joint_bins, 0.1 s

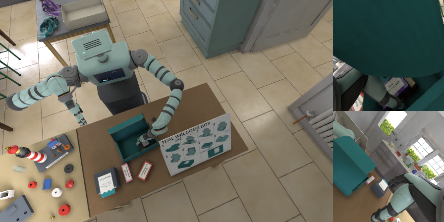R joints 106 79 -42 130 121 -112 101, 461 -160 1092, 14 3 -99, 97 21 14, 74, tips 13 -4 104, 17 83 105, 3 83 105. L joints 83 54 -63 81 133 -67 -25, 593 97 826, -7 -12 -99, -19 98 -10, 69, tips 13 2 105, 18 -80 106, 3 -80 106. Torso joints 136. Base. Camera 957 178 1878, -44 10 -89, 29 95 -4

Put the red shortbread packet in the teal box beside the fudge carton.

128 128 128 128 128 128 128 238 128 128 128 128 128 128 128 128 128 132 130 129 129 131 124 132 218 128 128 128 128 128 128 128 128 128 128 128 128 128
